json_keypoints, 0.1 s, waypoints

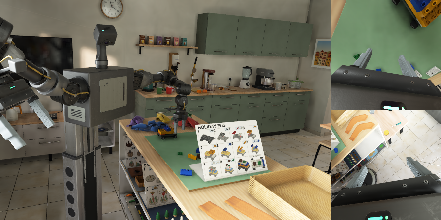R 456 -672 490, 49 27 -83, 40 -91 -6, 110. L 297 496 127, 0 0 -100, 20 98 0, 75. Base. Camera 975 -1013 702, -45 85 -26, 88 48 5
{"right": {"points": [397.8, -704.0, 589.8, 429.8, -612.5, 493.7, 482.4, -731.1, 486.2]}, "left": {"points": [296.9, 495.6, 247.0, 306.3, 542.5, 127.1, 287.7, 448.9, 127.0]}, "base": [0.0, 0.0, 0.000]}

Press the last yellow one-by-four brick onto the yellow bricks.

{"right": {"points": [398.1, -704.7, 589.2, 430.1, -613.1, 493.2, 482.7, -731.7, 485.5]}, "left": {"points": [330.4, 468.7, 246.9, 351.1, 511.9, 127.0, 310.2, 425.7, 126.9]}, "base": [0.0, 0.0, -0.001]}
